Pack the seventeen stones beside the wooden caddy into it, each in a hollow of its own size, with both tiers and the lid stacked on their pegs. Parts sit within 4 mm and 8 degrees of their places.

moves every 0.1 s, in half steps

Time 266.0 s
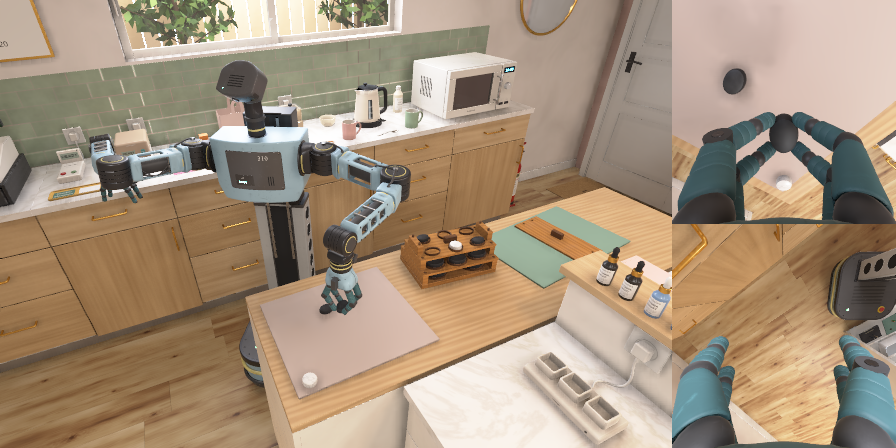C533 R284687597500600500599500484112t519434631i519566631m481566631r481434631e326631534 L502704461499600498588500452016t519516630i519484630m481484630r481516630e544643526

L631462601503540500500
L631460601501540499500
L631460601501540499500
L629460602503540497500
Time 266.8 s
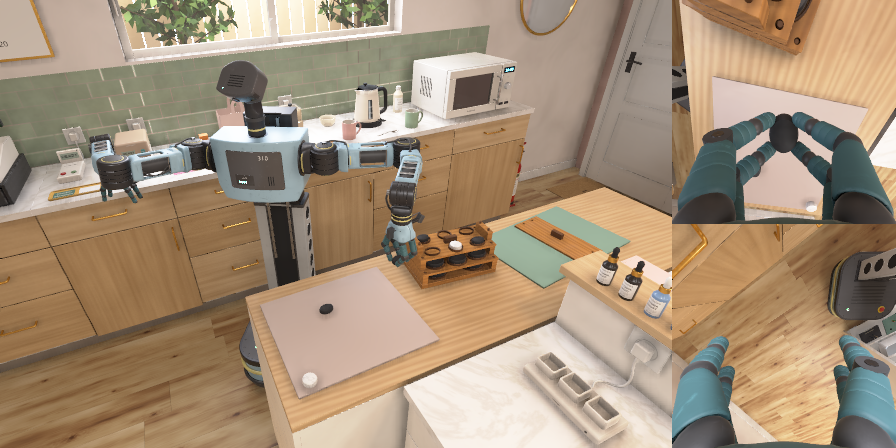C533 R284687597500600500599500484112t519434631i519566631m481566631r481434631e326631534 L546691495499600499556500417016t519516630i519484630m481484630r481516630e556639571

L629476602501540499500
L627486599501538499500
L612500588501534499500
L592514574501528499500e486504551
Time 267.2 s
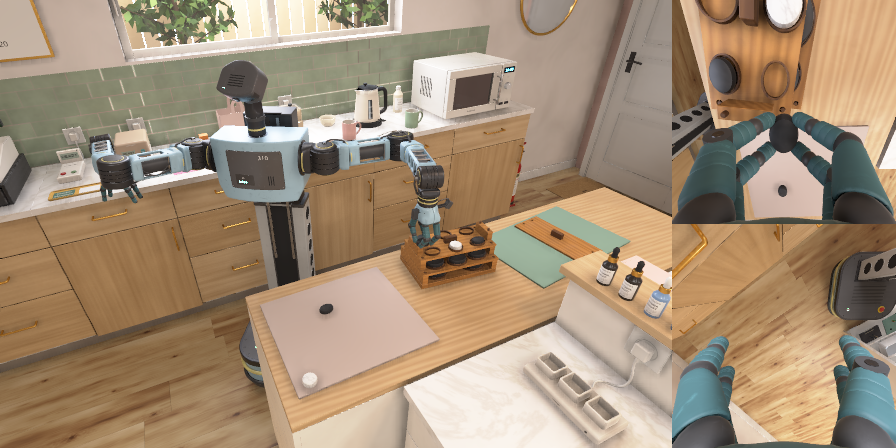C533 R284687598500600500599500484112t519434631i519566631m481566631r481434631e326631534 L567688511499600499536499407016t519516630i519484630m481484630r481516630e553639587

L561534549501520499500e490506533
L534546528e496506518
L514540511e499502507
L504524504e497504503
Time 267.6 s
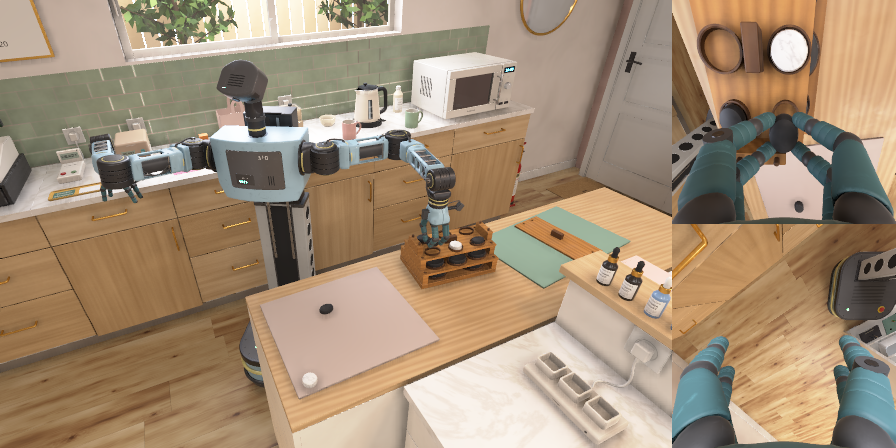C533 R284687598500600500599500484112t519434631i519566631m481566631r481434631e326631534 L575695518499600500528500404016t519516630i519484630m481484630r481516630e552640591

L500510503
hold
hold
hold
